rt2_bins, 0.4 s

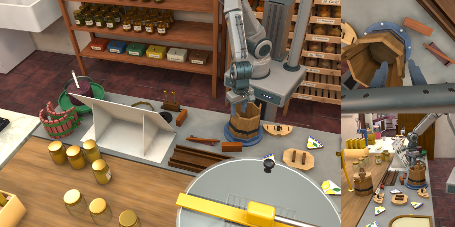R 457 120 162, 0 0 -100, 89 -45 0, 40. Base. Camera 1406 584 1127, -54 -50 -68, -62 78 -8

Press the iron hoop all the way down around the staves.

0 128 128 85 128 128 128 161 128 128 128
